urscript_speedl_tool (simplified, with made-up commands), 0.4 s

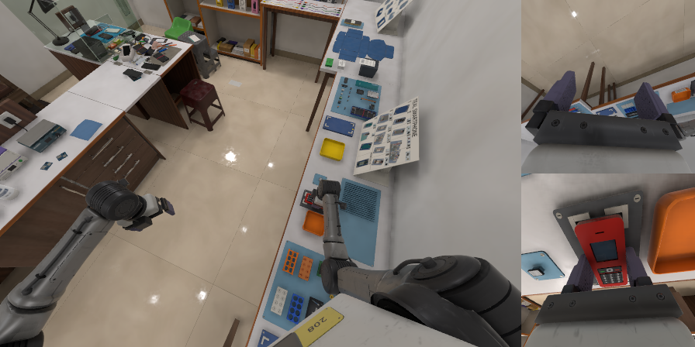R 291 863 275, 0 100 1, -38 1 -93, 51. L -341 561 125, 0 100 0, 88 0 48, 94. Base. Camera 889, 0 89 45, 100 0 0

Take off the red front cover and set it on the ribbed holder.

right: speedl(in_tool([0.000, 0.000, -0.004, 0.00, 0.00, 0.00]), a=5)
right: rq_move(131)
left: speedl(in_tool([0.000, 0.000, 0.000, 0.00, 0.00, 0.00]), a=5)
left: rq_move(0)
set_base([0.000, 0.000, 0.000])
